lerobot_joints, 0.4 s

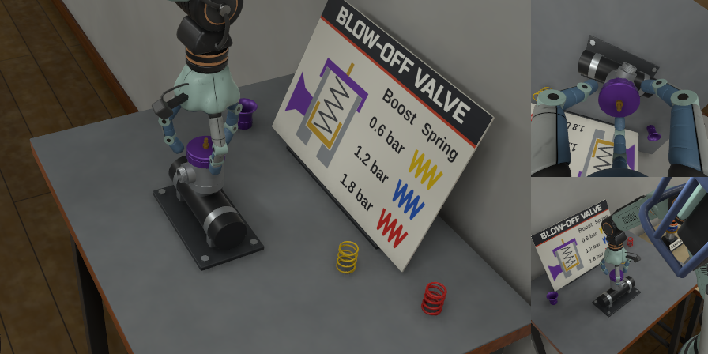R joints 2 15 110 0 49 -79, 433 -14 148, -1 0 -100, 22 98 -1, 69, tips 0 -43 147, 37 21 147, -36 22 146. Torso joints 285. Base. Camera -30 -819 857, 45 63 -63, 83 -55 5
{"j1.pos": 1.7, "j2.pos": 15.0, "j3.pos": 109.8, "j4.pos": 0.0, "j5.pos": 48.6, "j6.pos": -78.9, "grip.pos": 49, "thumb_x.pos": 0.0, "thumb_y.pos": -43.0, "thumb_z.pos": 146.7, "index_x.pos": 36.9, "index_y.pos": 21.5, "index_z.pos": 146.5, "middle_x.pos": -36.5, "middle_y.pos": 21.6, "middle_z.pos": 146.1, "t1.pos": 284.7, "forward.pos": 0.0, "left.pos": 0.0, "turn_left.pos": 0.0}

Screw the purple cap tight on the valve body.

{"j1.pos": 1.8, "j2.pos": 14.9, "j3.pos": 109.9, "j4.pos": 0.1, "j5.pos": 48.5, "j6.pos": -130.7, "grip.pos": 49, "thumb_x.pos": 0.0, "thumb_y.pos": -42.9, "thumb_z.pos": 146.7, "index_x.pos": 37.1, "index_y.pos": 21.6, "index_z.pos": 146.6, "middle_x.pos": -36.8, "middle_y.pos": 21.7, "middle_z.pos": 146.2, "t1.pos": 284.7, "forward.pos": 0.0, "left.pos": -0.1, "turn_left.pos": 0.0}
